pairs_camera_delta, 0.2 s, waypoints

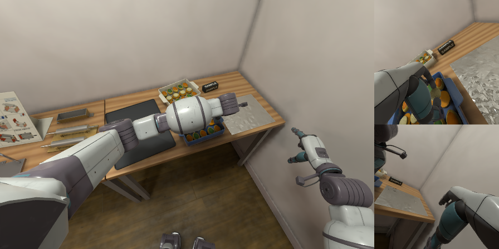R 480 94 657, 9 6 99, 14 -99 4, 86, tips 21 -14 152, 22 130 153, 9 54 93. L 143 -44 847, -1 59 80, 38 75 -55, 17, tips 25 -32 133, 26 -83 135, 9 -55 82. Base. Head 9 53. Camera 1519, 0 -60 -80

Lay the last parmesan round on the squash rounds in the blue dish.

R: position x=+1 y=-1 z=+0 grip=+1 thumb thumb_x=+0 thumb_y=+0 thumb_z=+0 index index_x=+0 index_y=+0 index_z=+0 middle middle_x=+0 middle_y=+0 middle_z=+0 | L: position x=+0 y=+2 z=+3 rotation rx=+0.0 ry=+0.1 rz=+0.1 grip=-15 thumb thumb_x=+0 thumb_y=-2 thumb_z=-1 index index_x=+0 index_y=+4 index_z=-1 middle middle_x=+0 middle_y=+0 middle_z=+1 | base forward=+0 left=+0 turn_left=+0.0 | head pan=-0.7 tilt=-0.1
